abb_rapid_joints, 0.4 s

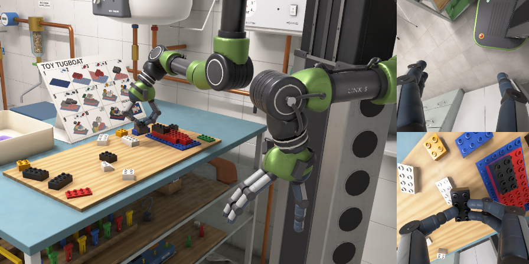R joints 71 -7 100 39 -84 101, 262 -527 84, 0 -1 -100, -99 -13 0, 15, tips 0 -16 129, 12 16 131, -12 16 131. L joints 1 -50 136 0 -109 -1, 148 222 140, 28 0 -96, -96 0 -28, 126, tips 0 75 145, 12 -74 147, -12 -74 147. Torso joints 724. Base. Camera 470 819 529, -28 -90 -32, -96 28 5
T_ROB_R: MoveAbsJ [70.5,-7.4,100.1,39.3,-84.1,100.6], vmax, fine, tool0;
T_ROB_R: g_MoveTo 14.6;
T_ROB_R: Set_thumb [0.0,-15.9,129.0];
T_ROB_R: Set_index [11.5,15.8,130.7];
T_ROB_R: Set_middle [-11.5,15.8,130.7];
T_ROB_L: MoveAbsJ [0.9,-50.3,136.0,-0.4,-109.5,-1.0], vmax, fine, tool0;
T_ROB_L: g_MoveTo 126.1;
T_ROB_L: Set_thumb [0.0,75.2,145.4];
T_ROB_L: Set_index [11.5,-74.1,146.5];
T_ROB_L: Set_middle [-11.5,-74.1,146.5];
Set_torso [724.1];
Set_base [0.0,0.0,0.0];

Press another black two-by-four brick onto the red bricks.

T_ROB_R: MoveAbsJ [86.9,3.4,90.1,37.5,-109.0,70.9], vmax, fine, tool0;
T_ROB_R: g_MoveTo 0.0;
T_ROB_R: Set_thumb [0.0,-6.1,123.6];
T_ROB_R: Set_index [11.5,8.5,127.5];
T_ROB_R: Set_middle [-11.5,8.5,127.4];
T_ROB_L: MoveAbsJ [1.0,-50.3,135.9,-0.4,-109.5,-1.0], vmax, fine, tool0;
Set_base [0.0,-0.1,0.0];
